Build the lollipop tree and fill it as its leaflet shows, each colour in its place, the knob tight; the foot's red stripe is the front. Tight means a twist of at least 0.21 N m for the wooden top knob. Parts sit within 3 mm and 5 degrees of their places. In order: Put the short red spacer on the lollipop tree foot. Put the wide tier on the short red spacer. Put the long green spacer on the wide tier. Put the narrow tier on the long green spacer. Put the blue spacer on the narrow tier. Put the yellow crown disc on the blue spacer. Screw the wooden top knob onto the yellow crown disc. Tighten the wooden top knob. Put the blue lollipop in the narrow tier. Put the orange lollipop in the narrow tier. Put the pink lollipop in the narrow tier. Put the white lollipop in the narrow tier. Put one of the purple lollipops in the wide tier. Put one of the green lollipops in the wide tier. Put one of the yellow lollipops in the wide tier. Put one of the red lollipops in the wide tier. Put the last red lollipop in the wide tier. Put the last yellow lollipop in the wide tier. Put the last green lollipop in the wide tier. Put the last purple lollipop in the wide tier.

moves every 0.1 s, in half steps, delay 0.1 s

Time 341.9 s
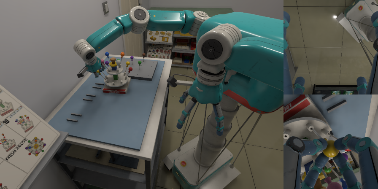C540 R433611440495583556485444581017t500484621i516500621m500514621r486500620e493550452 L537584331500600500449500586126t500573623i573500623m500427623r427500623e594540287

Rm502474481
Rm502474481
Rm502474481
Rm502474481
Rm502474481
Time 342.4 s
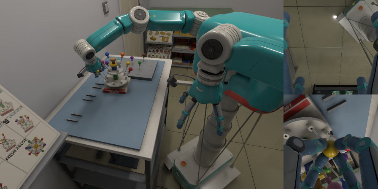C540 R433610440495583556485444581017t500484621i516500621m500514621r486500620e493550452 L537584331500600500449500586126t500573623i573500623m500427623r427500623e594540287

Rm502474481
Rm502474482
Rm502474482
Rm502474482
Rm502474482
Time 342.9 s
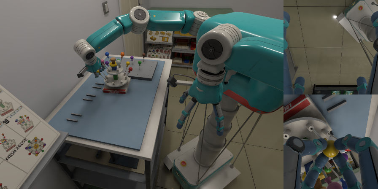C540 R433611440495583556485444581017t500484621i516500621m500514621r486500620e493550452 L537584331500600500449500586126t500573623i573500623m500427623r427500623e594540287

Rm502474482
Rm502474482
Rm502474482
Rm502474482
Rm502474482
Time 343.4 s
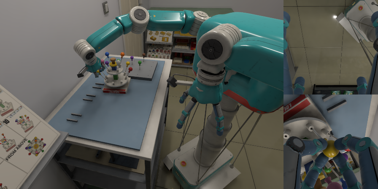C540 R433611440495583556485444581017t500484621i516500621m500514621r486500620e493550452 L537584331500600500449500586126t500573623i573500623m500427623r427500623e594540287

Rm502474482
Rm502474482
Rm502474482
Rm502474482
Rm502474482
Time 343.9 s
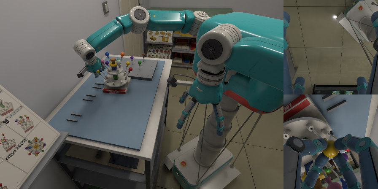C540 R433611440495583556485444581017t500484621i516500621m500514621r486500620e493550452 L537584331500600500449500586126t500573623i573500623m500427623r427500623e594540287

Rm502474482r524499485
Rm502474482
Rm502474482r524499485
Ri474499483m503474482
Ri474499483m503474482r523499485
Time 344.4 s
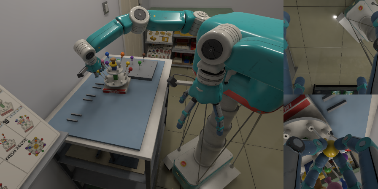C540 R433611440495583556485444581017t500484621i516500621m500514621r486500620e493550452 L537584331500600500449500586126t500573623i573500623m500427623r427500623e594540287

Rm503475483r523499485
Ri475499484m503475483r523499485
Rt501519489i475499484m503475483r523499485
Ri475499484m503475483r523499485
Rt501518489i475499484m503475483r522499485
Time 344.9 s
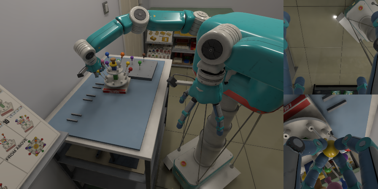C540 R433611440495583556485444581017t500484621i516500621m500514621r486500621e493550452 L537584331500600500449500586126t500573623i573500623m500427623r427500623e594540287

Rt501518489m503476484r522499486
Rt501518489i476499485m503476484r522499486
Rt501518489i476499485m503476484r522499486
Rt501518489i476499485m503476484r521499486
Rt501518489i476499485m503477484r521499486
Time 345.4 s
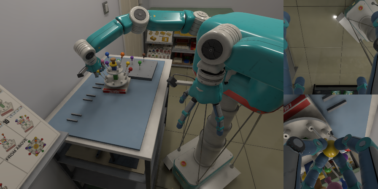C540 R433611440495583556485444581017t500484621i516500621m500514621r486500621e493550452 L537584331500600500449500586126t500573623i573500623m500427623r427500623e594540287

Rt501518489i476499485m503477484r521499486
Rt501518489i476499485m503477484r521499486
Rt501518489i476499485m503476484r521499486
Rt501518489i476499485m503476484r521499486
Rt501518489i476499485m503476484r521499486
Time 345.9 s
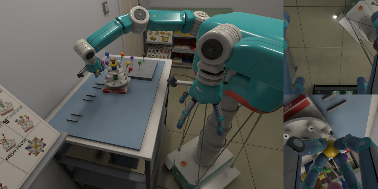C540 R433611440495583556485444581017t500484621i516500621m500514621r486500620e493550452 L537584331500600500449500586126t500573623i573500623m500427623r427500623e594540287

Rt501518489i476499485m503477484r521499486
Rt501518489i476499485m503477484r521499486
Rt501518489i476499485m503477484r521499486
Rt501518489i476499485m503477484r521499486
Ri476499485m503476485r521499487
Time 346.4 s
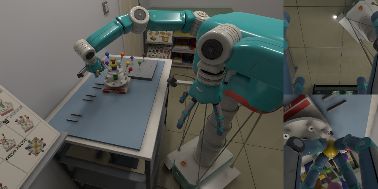C540 R433611440495583556485444581017t500484621i516500621m500514621r486500620e493550452 L537584331500600500449500586126t500573623i573500623m500427623r427500623e594540287

Rt501518489i476499485m503477485r521499487
Rt501518489i476499485m503477485r521499487
Rt501518489i476499485m503477484r521499487
Rt501518489i476499485m503477484r521499487
Rt501518489i476499485m503477484r521499487
Rt501518489i476499485m503477485r521499487
Rt501518489i476499485m503477485r521499487
Rt501518489i476499485m503477485r521499487
Rt501518489i476499485m503477485r521499487
Rt501518489i476499485m504477485r521499487
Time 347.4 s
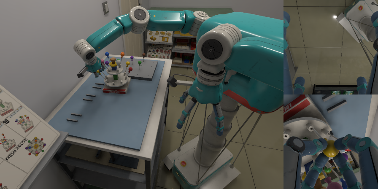C540 R433611440495583556485444581017t500484621i516500621m500514621r486500621e493550452 L537584331500600500449500586126t500573623i573500623m500427623r427500623e594540287

Rt501518489i476499485m504477485r521499487
Rt501518489i476499485m504477485r521499487
Rt501518489i476499485m504477485r521499487
Rt501518489i476499485m504477485r521499487
Rt501518489i476499485m504477485r520499487
Rt501518489i476499485m504477485r520499487
Rt501518489i476499485m504477485r521499487
Rt501518489i476499485m504477485r521499487
Rt501518489i476499485m504477485r521499487
Rt501518489i476499485m504477485r520499487
Rt501518489i476499485m504477485r520499487
Rt501518489i476499485m504477485r520499487
Rt501518489i476499485m504477485r520499487
Rt501518489i476499485m504477485r520499487
Rt501518489i476499485m504477485r520499487
Rt501518489i476499485m504477485r520499487
Rt501518489i476499485m504477485r520499487
Rt501518489i476499485m504477485r520499487
Rt501518489i476499485m504477485r520499487
Rt501518489i476499485m504477485r520499487
Rt501518489i476499485m504477485r520499487
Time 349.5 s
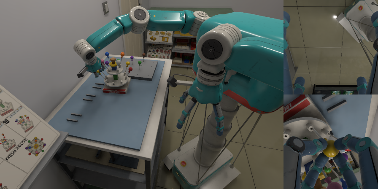C540 R433611440495583556485444581017t500484621i516500621m500514621r486500621e493550452 L537584331500600500449500586126t500573623i573500623m500427623r427500623e594540287

Rt501518489i476499485m504477485r520499487
Rt501518489i476499485m504477485r520499487
Rt501518489i476499485m504477485r520499487
Rt501518489i476499485m504477485r520499487
Rt501518489i476499485m504477485r520499487
Rt501518489i476499485m504477485r520499487
Rt501518489i476499485m504477485r520499488
Rt501518489i476499485m504477485r520499488
R500494500t501518489i476499485m504477485r520499488
R502494499t501518489i476499485m504477485r520499487
R504494498498500501500t501518489i476499485m504477485r520499487
R504494498t501518489i476499485m504477485r520499487
Rt501518489i476499485m504477485r520499488
R503500501t501518489i476499485m504477485r520499488
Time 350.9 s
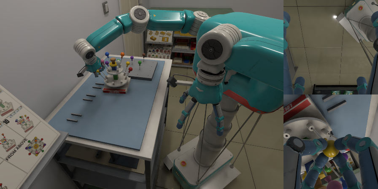C540 R433610440495583555486444582017t500484621i516500621m500514621r486500621e493549452 L537584331500600500449500586126t500573623i573500623m500427623r427500623e594540287

R504502503t501518489i476499485m504477485r520499487
R505504504t501518489i476499485m504477485r520499487
R505506504t501518489i476499485m504477485r520499487
R504504503t501518489i476499485m504477485r520499488
Rt501518489i476499485m504477485r520499488
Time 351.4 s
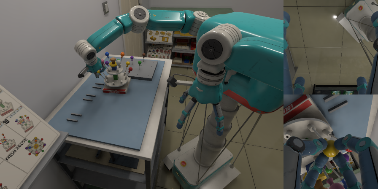C540 R434611440495583555485444582017t500484621i516500621m500514621r486500621e493549453 L537584331500600500449500586126t500573623i573500623m500427623r427500623e594540287

R503498501t501518489i476499485m504477485r520499488
Rt501518489i476499485m504477485r520499488
Rt501518489i476499485m504477485r520499488
R504500503t501518489i476499485m504478486r520499488
R505506504t501518489i476499485m504478486r520499488
R507510505t501518489i476499485m504478486r520499488
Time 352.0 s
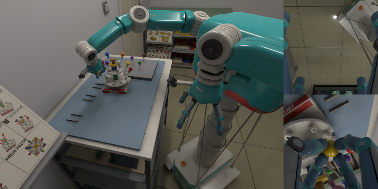C540 R434612440495583556485444582017t500484621i516500621m500514621r486500621e493549453 L537584331500600500449500586126t500573623i573500623m500427623r427500623e594540287

R507512505t501518489i476499485m504478486r520498488
R505510504t501518489i476499485m504478486r520498488
Rt501518489i476499485m504478486r520498488
R503498501t501518489i476499485m504478486r520498488
R503496501498500501500t501518489i476499485m504478486r520498488
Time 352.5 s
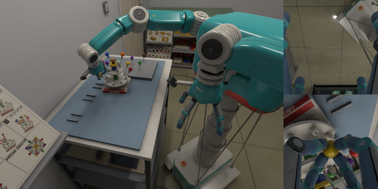C540 R435615441495583556486444582017t500484621i516500621m500514621r486500621e492550455 L537584331500600500449500586126t500573623i573500623m500427623r427500623e594540287

Rt501518489i476499485m504478486r520498488
Rt501518489i476499485m504478486r520498488
Rt501510495i486499493m502487493r512499494
Rt500501500i498500500m500499500r501500500
Rt500499500i501500500m500501500r499500500
Rt500498500i502500500m500502500r498500500
Rt500497499i503500499m500503499r497500499
Rt500492500i507500500m500508500r491500500
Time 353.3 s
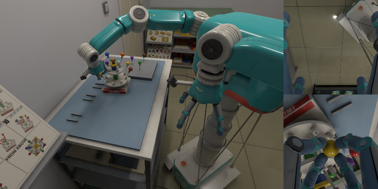C540 R435615441495583555486445582021t500482622i518500622m500517621r484500621e492549455 L537584331500600500449500586126t500573623i573500623m500427623r427500623e594540287

Rt500491501i510500501m500511501r489500501
Rt500492501r490500502
Rm500506502
Ri503500501
Rm500502501r498500501
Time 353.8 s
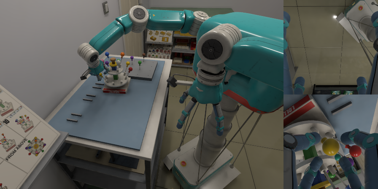C540 R435615441495583555486445582042t500472623i528500622m500527622r473500622e492549455 L537584331500600500449500586126t500573623i573500623m500427623r427500623e594540287

hold
R502488495
R504468482
R504442475497502499500
R504418482493504499500
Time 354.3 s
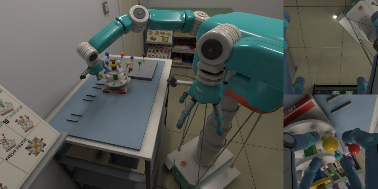C540 R435611438495584555486445582045t500471623i529500623m500529623r471500623e493547453 L537584331500600500449500586126t500573623i573500623m500427623r427500623e594540287

R507404501489508501500
R518400520485510501500
R535414540483510502500
R556442565480512502500
R571470580480512502500
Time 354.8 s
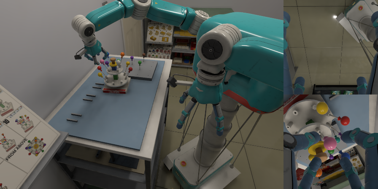C540 R439589441497589546492454589045t500471623i529500623m500529623r471500623e495534464 L537584331500600500449500586126t500573623i573500623m500427623r427500623e594540287

R576488584482512501500
R577496583484512500500
R577498583484510500500e555494622
R576502584485510501500
R575514582484510500500
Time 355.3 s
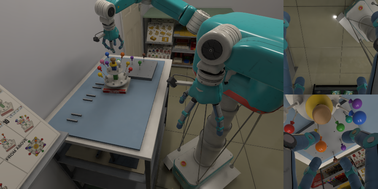C540 R459586463500595530503470595045t500471623i529500623m500529623r471500623e507527501 L537584331500600500449500586126t500573623i573500623m500427623r427500623e594540287

R571530580484510500500
R565548574482512501500
R559564566482512501500
R551576556485510501500
R546584550485510501500
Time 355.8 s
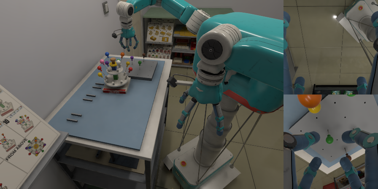C540 R479599484500599512514488598045t500471623i529500623m500529623r471500623e530539532 L537584331500600500449500586126t500573623i573500623m500427623r427500623e594540287

R544586547485510501500
R539582542487508500500e555528534
R530574534489506501500e536516519
R518562520494504501500e512498505
R509552509497502499500e489488492
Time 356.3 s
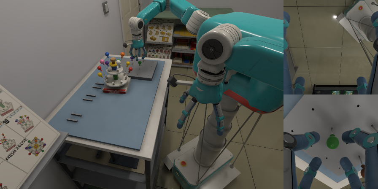C540 R488620494499600501521499598045t500471623i529500623m500529623r471500623e541544539 L537584331500600500449500586126t500573623i573500623m500427623r427500623e594540287

R503534501e484490491
R501514502
R501500502
hold
hold
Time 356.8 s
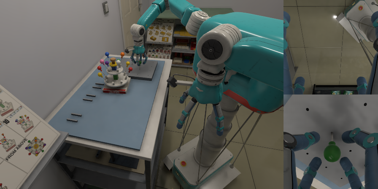C540 R490629496500600500522500598045t500471623i529500623m500529623r471500623e539543538 L537584331500600500449500586126t500573623i573500623m500427623r427500623e594540287

hold
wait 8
Rm500499500r501500500
R502496504t500508500i491500500m500490500r510500500
R503494505t500511500i488500500m500489500r511500500
Rt500504500i496500500m500498499r502500499
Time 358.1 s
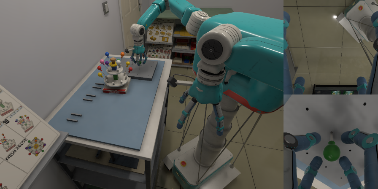C540 R490628496500600500522500598036t500475623i526500623m500525624r475500624e540543538 L537584331500600500449500586126t500573623i573500623m500427623r427500623e594540287

Rt500508497i486500495m500486494r515500494
Rt500502500i497500500m500497500r504500500
Rt500508497i487500495m500487495r513500495
Rt500518490i474500483m500475484r525500483
Rt500526481i464500469m500465470r536500469
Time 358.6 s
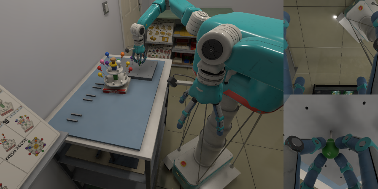C540 R490628496500600500522500598020t500482622i517500622m500516622r483500622e540543538 L537584331500600500449500586126t500573623i573500623m500427623r427500623e594540287

Rt500523484i467500473m500468475r533500474
Rt500522486i468500476m500470478r531500477
R503492501t500523485i467500474m500468475r533500474
R501484502t500524484i466500472m500467473r534500472
R501476502
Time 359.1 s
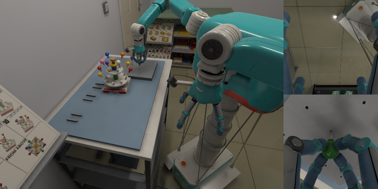C540 R490628496500600500522500598018t500484621i516500621m500515620r485500621e540543538 L537584331500600500449500586126t500573623i573500623m500427623r427500623e594540287

R503468501
R504458503
R504450503
R504448503
R500446500
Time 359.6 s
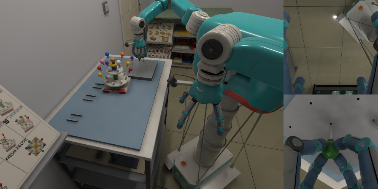C540 R490617497500600500522500598018t500484621i516500621m500515620r485500621e545543540 L537584331500600500449500586126t500573623i573500623m500427623r427500623e594540287

R495448491502500499500
R489448481504500500500
R481434469508500498500
R477418462510500497500
R476410456510500497500
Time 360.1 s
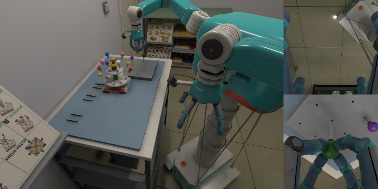C540 R487602492501600504522496598018t500484621i516500621m500515620r485500621e542542538 L537584331500600500449500586126t500573623i573500623m500427623r427500623e594540287

R475408454510500497500
R472408454510500497500t500523484m500468474r533500473
R470414450511500499500
R466424439512500498500
R459438429512500498500e432458421
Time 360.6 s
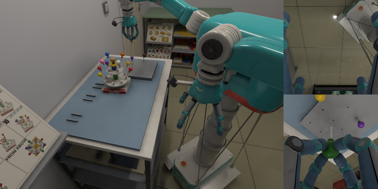C540 R479578478503599514522486597017t500484621i516500621m500515620r485500621e526535528 L537584331500600500449500586126t500573623i573500623m500427623r427500623e594540287

R454456420512500498500
R451472415512500498500
R449488411510500497500
R448496412510500497500
R450506413511498499500
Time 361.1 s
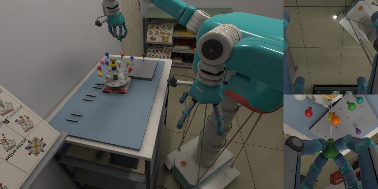C540 R464570453507596526521473594017t500484621i516500621m500514620r485500621e505526497 L537584331500600500449500586126t500573623i573500623m500427623r427500623e594540287

R451518415511498499500e466492384
R456538424511500499500e473500387
R462558434512500500500e474526402
R471580452512500498500
R480590468511500499500
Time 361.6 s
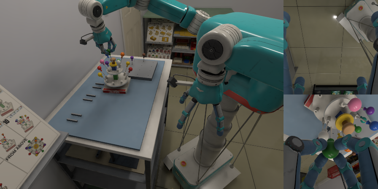C540 R453581435509593535520464591017t500484621i516500621m500514620r485500621e498528472 L537584331500600500449500586126t500573623i573500623m500427623r427500623e594540287

R487590475509498500500
R491586480508498498500
R493572488506500499500
R495554496504500500500
R500538504
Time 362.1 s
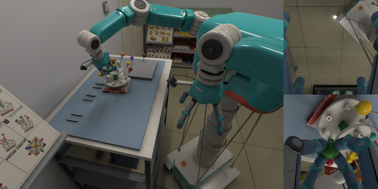C540 R450605429511590543518456588017t500484621i516500621m500514620r485500621e493542459 L537584331500600500449500586126t500573623i573500623m500427623r427500623e594540288

R503528510
R502516508
hold
hold
hold
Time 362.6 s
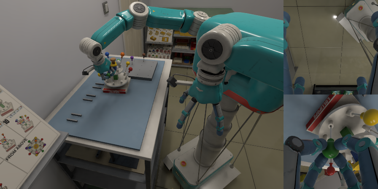C540 R449610430511589543518455588017t500484621i516500621m500514620r485500621e492546459 L537584331500600500449500586126t500573623i573500623m500427623r427500623e594540288

hold
hold
hold
hold
hold
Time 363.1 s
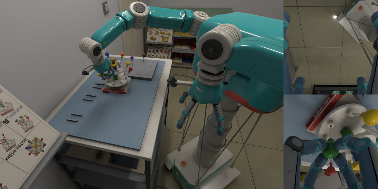C540 R450610430511589543518455588017t500484621i516500621m500514620r485500621e492546459 L537584331500600500449500586126t500573623i573500623m500427623r427500623e594540287

hold
hold
hold
hold
R504496503499500503500
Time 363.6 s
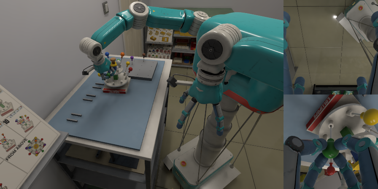C540 R450610430511590543518455588017t500484621i516500621m500514620r485500621e492546459 L537584331500600500449500586126t500573623i573500623m500427623r427500623e594540288

R505496502497498506500
hold
R501500502498500501500
R503508505
R504514507
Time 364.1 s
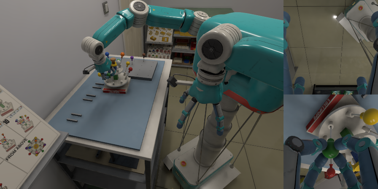C540 R450611430508590542519457588017t500484621i516500621m500514620r485500621e492545461 L537584331500600500449500586126t500573623i573500623m500427623r427500623e594540288

R502518512
R502520512m501468475
R503512510
R502502504
hold
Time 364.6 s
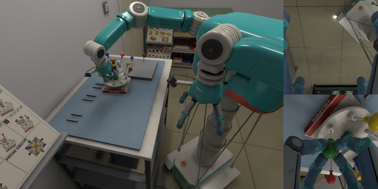C540 R450615433508590542519457588017t500484621i516500621m500514620r485500621e492547463 L537584331500600500449500586126t500573623i573500623m500427623r427500623e594540288

hold
Rt500518489i472499481m501475483r526499481
Rt500506497i489500495m500490495r510500495
Rt500499500i501500500m500501500r499500500
Rt500498500i502500500m500502500r498500500
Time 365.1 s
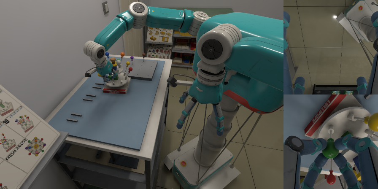C540 R450615433508590542519457588019t500483621i517500621m500515621r484500621e492547463 L537584331500600500449500586126t500573623i573500623m500427623r427500623e594540288

Rt500497500i502500500m500503500r497500500
Rt500497500i503500500m500503500r497500500
Rt500491501i509500501m500510501r490500501
Ri509500501m500510502
Rr492500502
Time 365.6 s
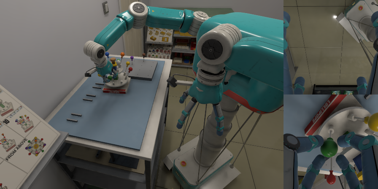C540 R450615432508590542519457588034t500475622i523500622m500522621r477500622e492547463 L537584331500600500449500586126t500573623i573500623m500427623r427500623e594540288

Rt500497501i504500501m500505501
Rr497500501
hold
R503494501i501500500
R501476493
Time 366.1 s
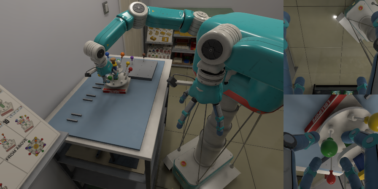C540 R450615433508590542519457588045t500471623i529500623m500529623r471500623e492547463 L537584331500600500449500586126t500573623i573500623m500427623r427500623e594540288

R500456487
R503434496496502502500
R507418517493504504500
R512412539490506503500e514444554
R517414552490506503500
